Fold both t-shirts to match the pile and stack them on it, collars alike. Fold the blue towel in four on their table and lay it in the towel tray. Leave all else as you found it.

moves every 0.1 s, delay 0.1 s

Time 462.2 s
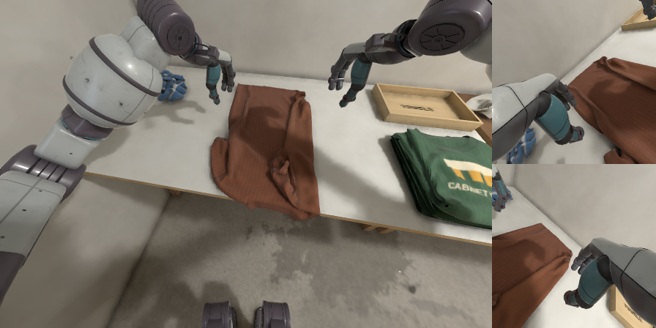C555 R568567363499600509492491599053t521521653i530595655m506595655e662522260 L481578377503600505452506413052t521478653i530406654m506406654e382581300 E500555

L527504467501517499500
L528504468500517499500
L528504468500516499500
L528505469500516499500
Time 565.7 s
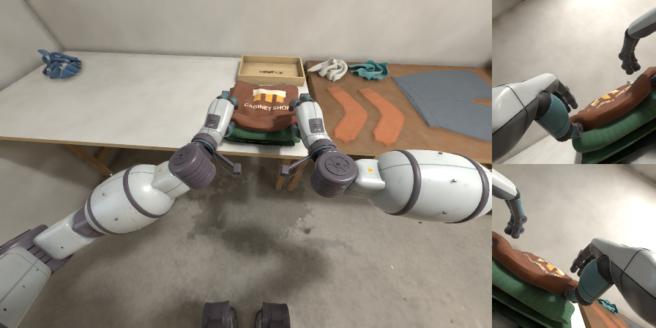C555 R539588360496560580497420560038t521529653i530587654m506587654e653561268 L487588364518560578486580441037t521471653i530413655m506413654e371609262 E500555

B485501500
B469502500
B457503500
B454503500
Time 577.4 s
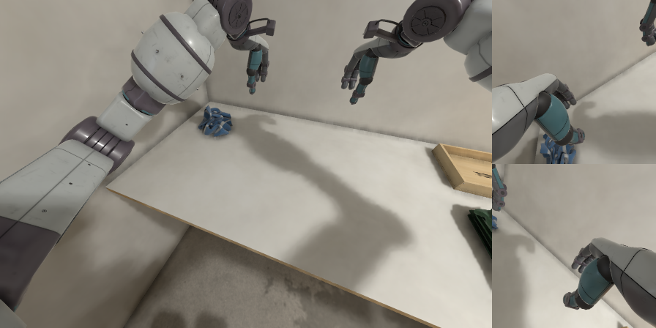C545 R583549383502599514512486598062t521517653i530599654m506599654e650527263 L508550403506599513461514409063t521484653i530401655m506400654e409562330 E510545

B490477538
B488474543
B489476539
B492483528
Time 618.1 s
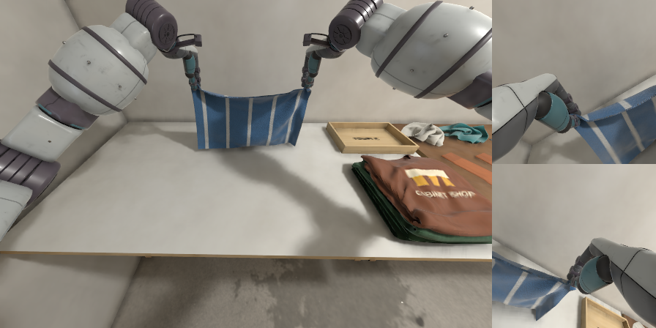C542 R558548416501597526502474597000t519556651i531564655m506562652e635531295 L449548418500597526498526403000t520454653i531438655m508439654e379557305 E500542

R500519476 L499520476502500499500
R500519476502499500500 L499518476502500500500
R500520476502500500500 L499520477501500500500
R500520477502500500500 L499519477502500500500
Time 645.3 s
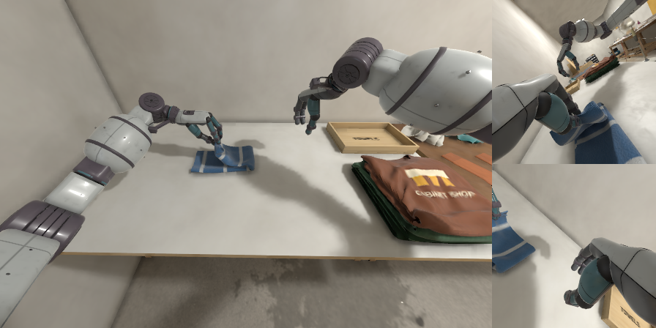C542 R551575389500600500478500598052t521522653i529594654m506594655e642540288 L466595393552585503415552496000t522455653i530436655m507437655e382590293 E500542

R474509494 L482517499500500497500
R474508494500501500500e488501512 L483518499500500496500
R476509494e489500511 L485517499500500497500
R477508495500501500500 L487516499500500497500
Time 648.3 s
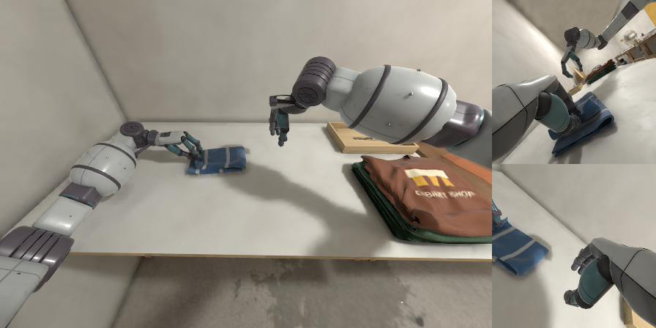C542 R530583384500600500481500598052t521522653i529594654m506594655e632543297 L445611390564577503423564496000t522455653i530436655m507437655e378598283 E500542

L501498500
L502494500
L503488500500500502500
L505482500500500503500
L508477500500500504500
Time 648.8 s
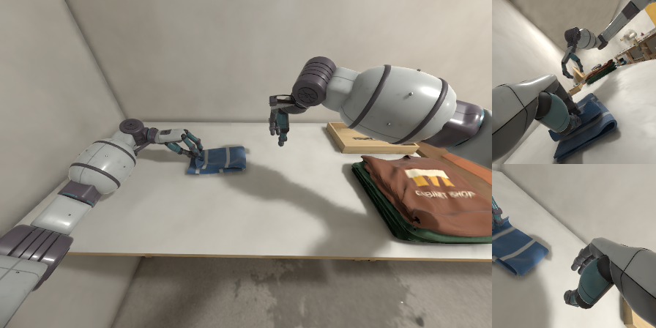C542 R530583384500600500481500598052t521522653i529594654m506594655e632543297 L446606390562578503422562496000t522455653i530436655m507437655e377596284 E500542

L510475500500500505500
L511474500500500505500
L512474501500500505500e496485509
L512474501500500505500e497484510
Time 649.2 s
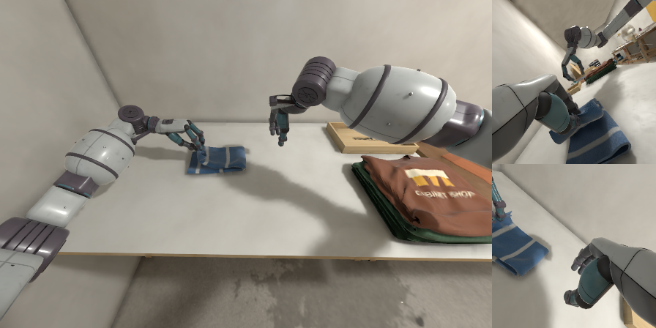C542 R530583384500600500481500598052t521522653i529594654m506594655e632543297 L450596391556583503418556495000t522455653i530436655m507437655e376591287 E500542

L513475501500500505500e499484510
L514476500500500505500
L516476500500500505500
L516477501500500506500
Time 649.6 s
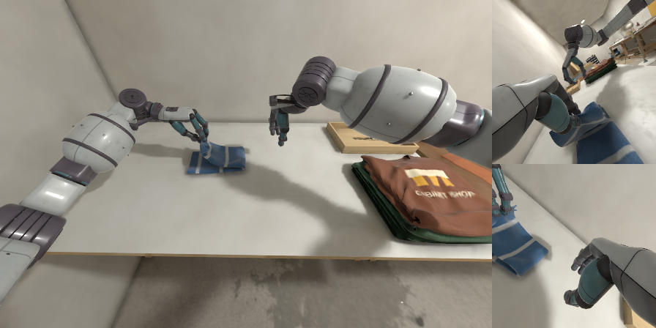C542 R530583384500600500481500598052t521522653i529594654m506594655e632543297 L456587391550587503413550495000t522455653i530436655m507437655e376585291 E500542

L517477501499500506500
L519478501499500506500
L519479501500500505500
L518482501500500505500
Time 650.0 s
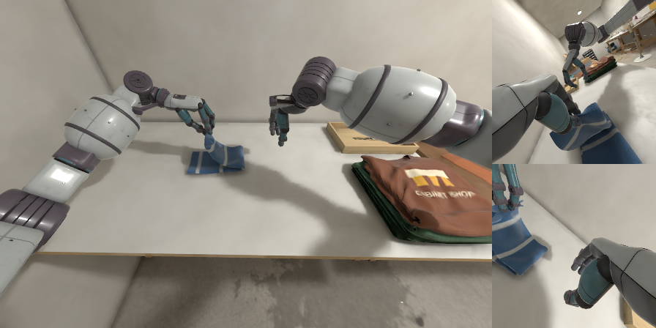C542 R530583384500600500481500598052t521522653i529594654m506594655e632543297 L462579391543590502410543495000t522455653i530436655m507437655e378580296 E500542

L516485501500500504500
L512489501500500503500
L507493501
L503497500500500501500
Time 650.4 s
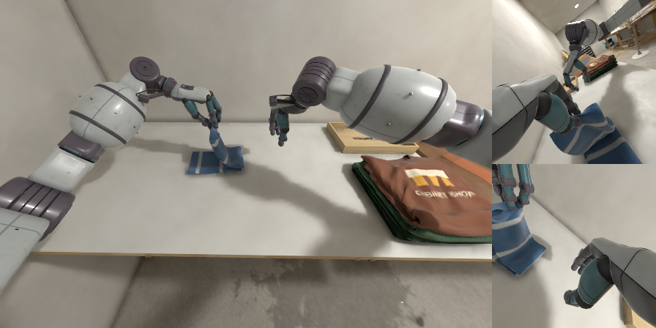C542 R530583384500600500481500598052t521522653i529594654m506594655e632543297 L468573392538592502408538495000t522455653i530436655m507437655e381575301 E500542

hold
hold
hold
L498501500
L496502500500500499500
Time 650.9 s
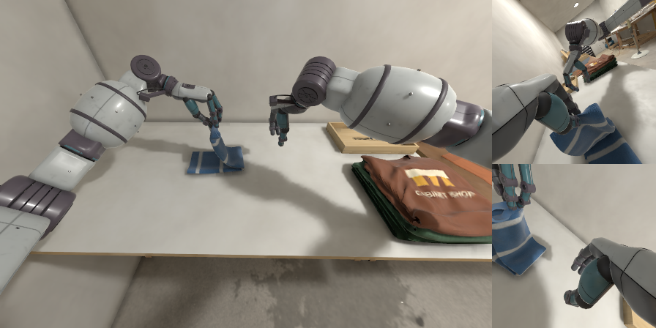C542 R530583384500600500481500598052t521522653i529594654m506594655e632543297 L468573392538593502408538495000t522455653i530436655m507437655e381575301 E500542

L493504500
L490506499500500498500e493502494
L486509499500500497500
L483511499500500496500
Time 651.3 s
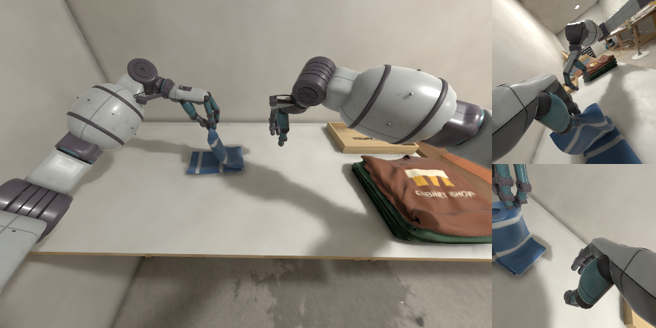C542 R530583384500600500481500598052t521522653i529594654m506594655e632543297 L464575391540591502409540495000t522455653i530436655m507437655e379576298 E500542

L481513499500500496500
L481513499500500496500
L482515498500500495500
L483516498500500495500
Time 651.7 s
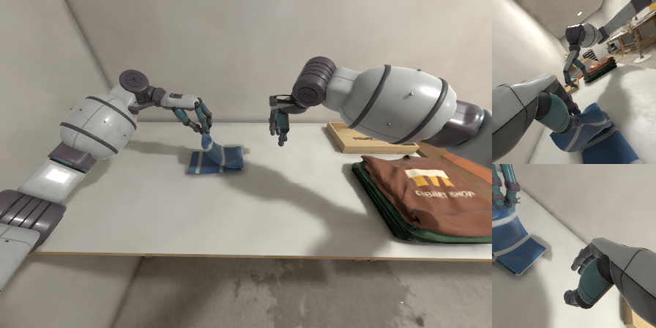C542 R530583384500600500481500598052t521522653i529594654m506594655e632543297 L457580391546589502411546495000t522455653i530436655m507437655e376581294 E500542

L483517498500500496500
L484517499501500496500
L485517499500500496500
L487519498500500496500e496509491
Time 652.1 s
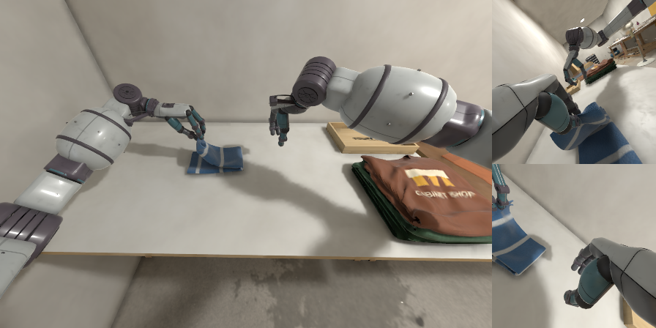C542 R530583384500600500481500598052t521522653i529594654m506594655e632543297 L451586390551586503414551495000t522455653i530436655m507437655e374585290 E500542

L487519498500500496500e496509491
L488520498500500496500e498510491
L488520499500500496500e500511492
L489521499500501495500e501511492
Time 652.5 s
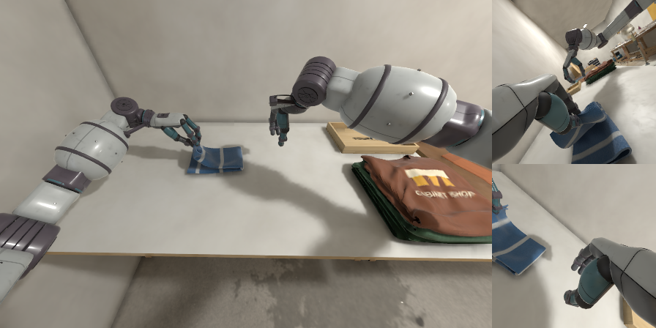C542 R530583384500600500481500598052t521522653i529594654m506594655e632543297 L446595389557582503418557495000t522455653i530436655m507437655e373590285 E500542

L490521499500501495500
L491521499500500495500
L492521499500500495500
L493521499500500495500
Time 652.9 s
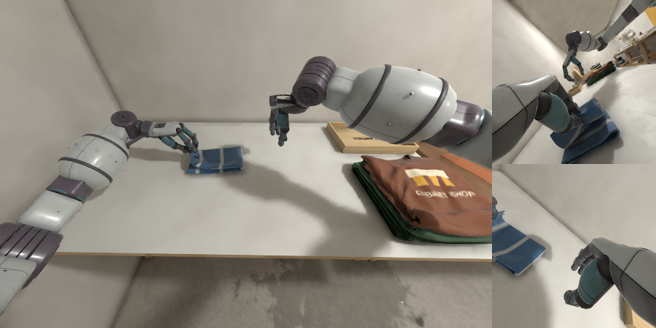C542 R530583384500600500481500598052t521522653i529594654m506594655e632543297 L442602389562578503422562496000t522455653i530436655m507437655e374593283 E500542

L494517500501500496500
L495514500501500497500
L498510499500500498500
L499506499
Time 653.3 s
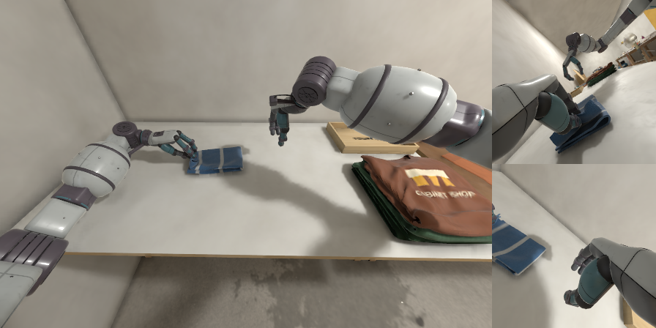C542 R530583384500600500481500598052t521522653i529594654m506594655e633543297 L440609389567575503426567496000t522455653i530436655m507437655e376598281 E500542

hold
L500501500
hold
L500500501500500499500
hold
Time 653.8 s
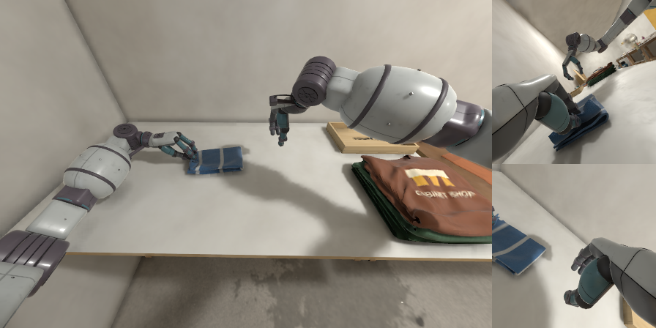C542 R530583384500600500481500598052t521522653i529594654m506594655e632543297 L440610389567575503426567496000t522455653i530436655m507437655e376598281 E500542

L500500500
Rt500499500i500501500m500501500
Rt500498500i500502500m500502500 L502499500t502477490i498516493m499503496
L504497500t500503498i499491499m498484499
L505496500t499524501i500473500m499467502
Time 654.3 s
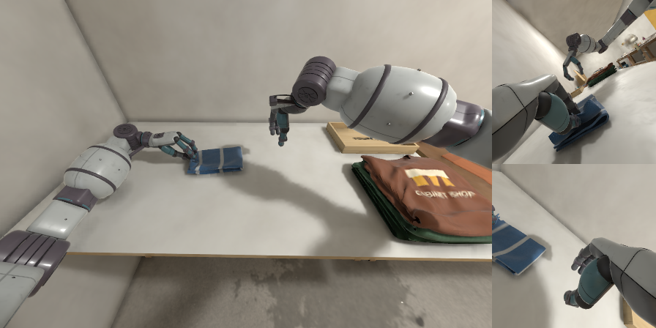C542 R530583384500600500481500598055t521521653i529596654m506596655e632543297 L441609389567574503426567496001t521454652i529433656m506433654e376599281 E500542

L505495500t500528501i501470499m500471500
L505495500t500525501i501474499m500482499
L505496500t500509500i500490499
Lt500501500i500498500m500498500
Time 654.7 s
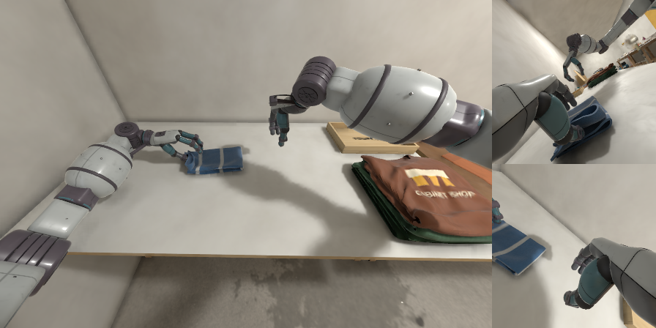C542 R530583384500600500481500598056t521520653i529596654m506596655e632543297 L443608389567574503426567496058t521482653i530403654m506404654e377599282 E500542

L501499501
L498499501e497496500
L496499500
R499500499 L492498499
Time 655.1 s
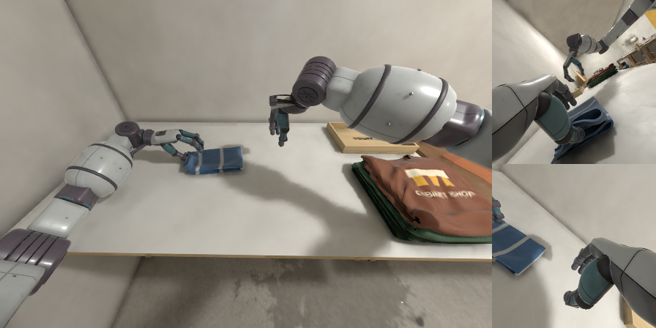C542 R530583384500600500481500598056t521520653i529596654m506596655e632543297 L442607389567574503426567496057t521480653i530404655m506403654e376598282 E500542

R498501499 L490497499
R497501498 L485496500
R496501498 L481495500
R494501498 L479493499500499501500
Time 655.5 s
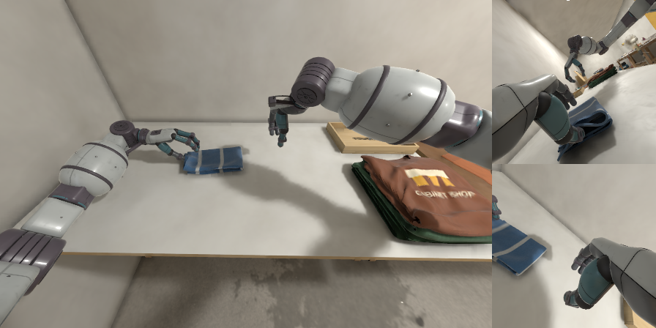C542 R529583383500600500481500598056t521520653i529596654m506596655e632544297 L437606389567574503426567496057t521480653i530404655m506403654e374596281 E500542

R493501497 L481491498499497502500
R493501496 L486489497498494504500
R493502496 L491489496498491506500
R493502496 L495488496498490506500
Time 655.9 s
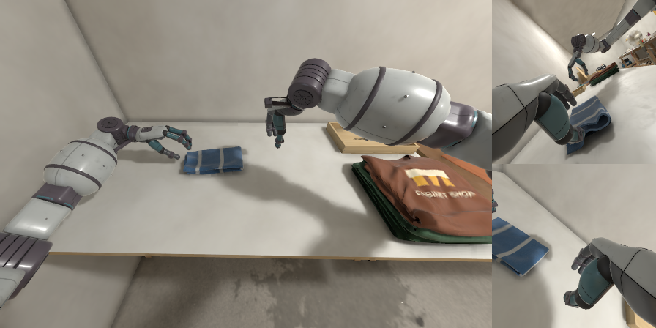C542 R526584382500600500481500598056t521520653i529596654m506596655e631544298 L430602388563578507423563489057t521480653i530404655m506403654e368594277 E500542

R492502496e498498502 L496488495498489506500e477490481
R493502496 L496489496498489506500
R493502497501500500500 L496488495498489507500
R493503497 L498489495498489506500
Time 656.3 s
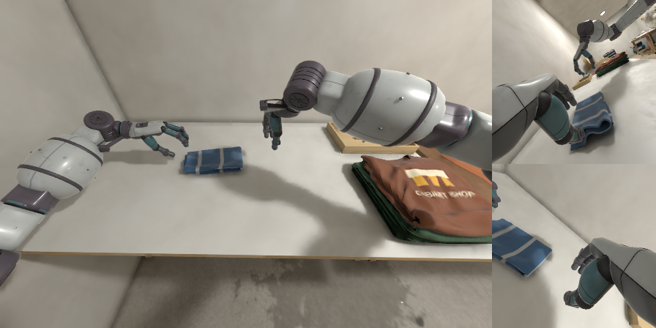C542 R523585380500600501481499598056t521520653i529596654m506596655e630544299 L428597386553584513420555475057t521480653i530404655m506403654e360589270 E500542

R493503497 L498489496499489506500
R493503496 L499491496498489506500
R493502496 L499491495498489507500
R493502497 L499492495498489507500
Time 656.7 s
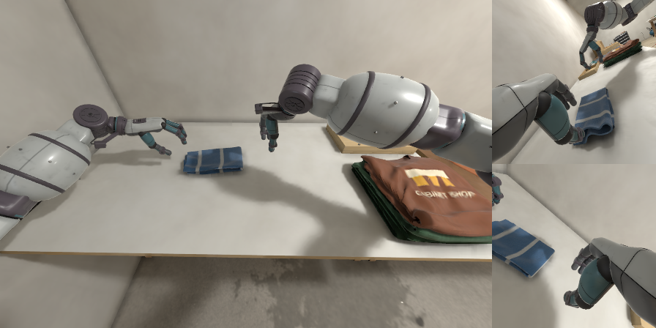C542 R520586379500600501481499598056t521520653i529596654m506596655e628545300 L427594385542589518420546460057t521480653i530404655m506403654e353584264 E500542

R493502497 L500494495498490506500
R493503497 L501496495498490506500
R493503497501500500500 L501498495498489505500
R493502497 L501499495497488504500
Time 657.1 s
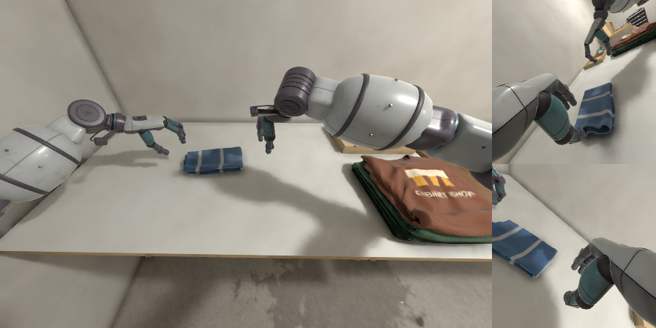C542 R517587378500600501481499598056t521520653i529596654m506596655e627545301 L427592383532592520423538449057t521480653i530404655m506403654e349580261 E500542

R492502496500499500500 L502500494496488503500
R492502497 L503499494495489503500
R493503497 L503500495495489503500
R493503497 L503500495496489503500
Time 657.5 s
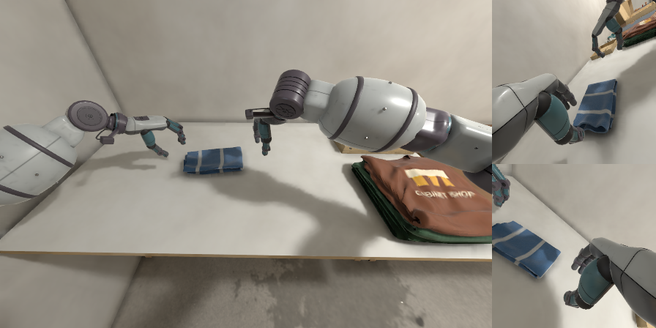C542 R514588377500600502480498598056t521520653i529596654m506596655e625546303 L428592381525595519431531434057t521480653i530404655m506403654e345575258 E500542

R492503497501499500500 L504499494496488503500e495489498
R492502497 L505499493496488503500
R492502496e497498503 L505499493496488504500
R492503496 L506500493495489504500
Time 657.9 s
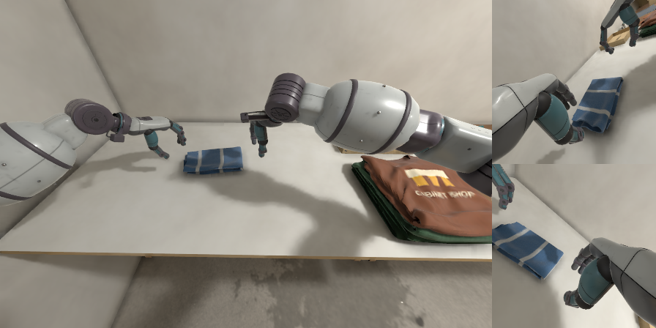C542 R511589375500600502479498598056t521520653i529596654m506596655e624547304 L429592378517597517443524422056t521480653i530404655m506403654e343571258 E500542

R492503497 L506499493495489503500
R492503497500499501500 L507499493495489503500
R492503497 L507500493496488503500
R492502497500499500500 L509500493496488503500
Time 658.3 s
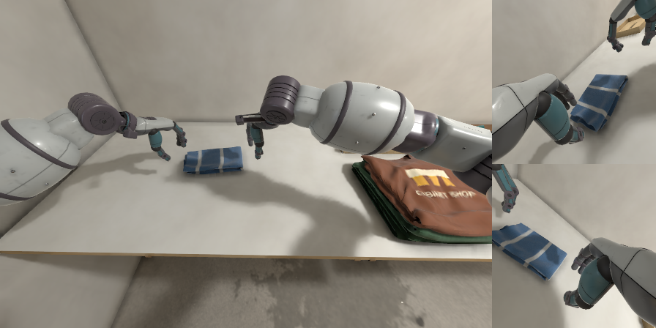C542 R507590374499600502479497598056t521520653i529596654m506596655e622547305 L431591375510599512457515411056t521480653i530404655m506403654e344570260 E500542

R492503497 L509500493496489503500
R493503497 L508499493495490503500
R494503497 L507500493496491503500
R494502498 L508500494497492503500
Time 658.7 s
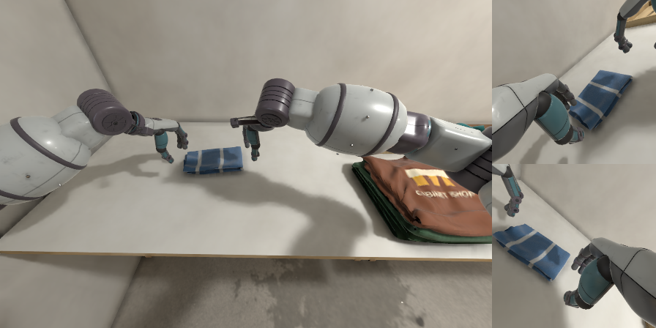C542 R504591372500600502478498598056t521520653i529596654m506596655e620548306 L434591372505600507471508405056t521480653i530404655m506403654e347571264 E500542

R495502498 L507500494497493503500
R496501499500499500500 L505499496497494502500
R496501499 L504500497498496502500
L503500498499497501500
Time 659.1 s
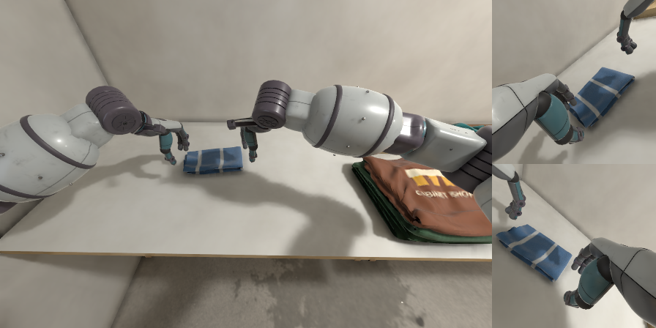C542 R503591372500600502477498597056t521520653i529596654m506596655e619548307 L436591370502600504479504402056t521480653i530404655m506403654e349572267 E500542

L502500498499498501500
R500500499
hold
hold
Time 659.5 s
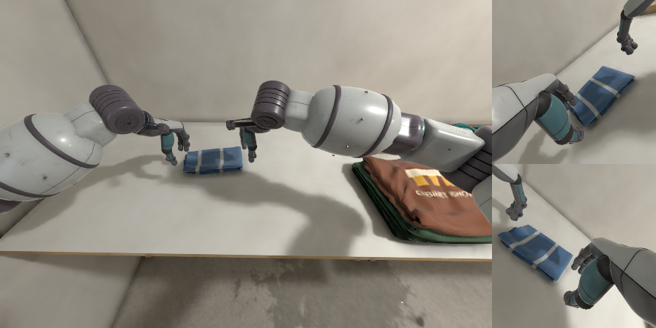C542 R502591372500600502477497597056t521520653i529596654m506596655e618549307 L437591369500600503481503402056t521480653i530404655m506403654e350572269 E500542

hold
R497501502 L501502501
R494503503500499500500 L503504502
R489507505501497500500 L507507504501500499500
R486510507502495501500e492504504 L509510505
